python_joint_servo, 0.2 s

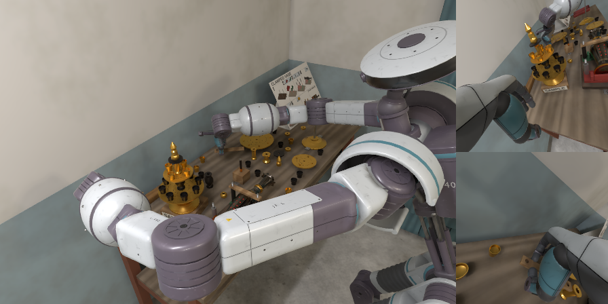R joints 93 23 -75 76 31 -97 98, 889 -131 70, 0 -3 -100, 64 -77 3, 6, tips 24 39 133, 27 74 135, 9 55 79. L joints -43 111 54 83 129 -51 -53, 745 499 203, 0 0 -100, -64 76 0, 43, tips 21 -26 153, 30 -89 155, 5 -90 155. Torso joints 462. Base. Camera -60 870 983, 56 -62 -56, -77 -63 -7
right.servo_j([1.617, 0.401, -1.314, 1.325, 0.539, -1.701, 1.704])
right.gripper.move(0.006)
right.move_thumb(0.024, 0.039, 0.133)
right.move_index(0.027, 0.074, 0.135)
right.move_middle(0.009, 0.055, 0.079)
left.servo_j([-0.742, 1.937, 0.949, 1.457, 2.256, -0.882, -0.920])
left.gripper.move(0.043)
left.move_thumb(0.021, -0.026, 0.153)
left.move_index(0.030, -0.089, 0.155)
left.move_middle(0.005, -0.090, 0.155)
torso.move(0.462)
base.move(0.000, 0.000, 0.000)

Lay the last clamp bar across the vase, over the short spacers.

right.servo_j([1.629, 0.431, -1.331, 1.442, 0.560, -1.670, 1.629])
right.gripper.move(0.000)
right.move_thumb(0.025, 0.047, 0.130)
right.move_index(0.028, 0.066, 0.132)
left.servo_j([-0.740, 1.936, 0.949, 1.457, 2.255, -0.882, -0.919])
left.move_thumb(0.021, -0.025, 0.153)
left.move_middle(0.005, -0.089, 0.155)
